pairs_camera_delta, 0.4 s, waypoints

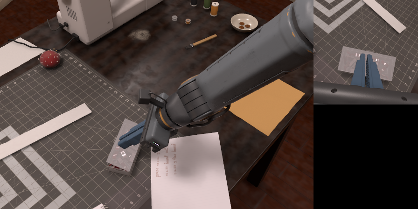R -82 95 858, -62 40 67, 20 -75 63, 4. Camera 1682, 0 -64 -77

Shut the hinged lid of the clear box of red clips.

position x=-19 y=-7 z=+9 rotation rx=+0.0 ry=+0.0 rz=+0.1 grip=+3
